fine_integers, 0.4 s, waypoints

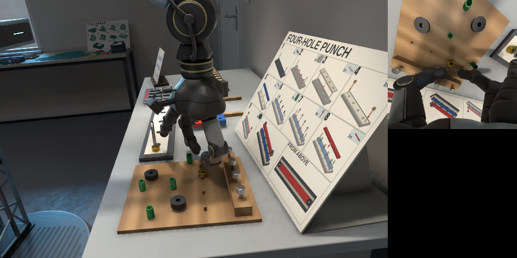R 740 -257 58, -3 5 -100, -50 86 5, 22, tips 0 -24 158, 30 124 157, 0 22 159, -30 125 157. Base. Camera 768 -801 360, -7 91 -40, 100 4 -8
73953,-25729,5773,8159,-30204,-817,2202,0,-2378,15768,3034,12449,15697,0,2154,15950,-3034,12451,15719,0,0,0

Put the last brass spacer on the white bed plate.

73861,-25756,1881,8120,-30285,-738,2212,0,-2356,15767,3034,12534,15690,0,2178,15939,-3034,12443,15727,6,0,2
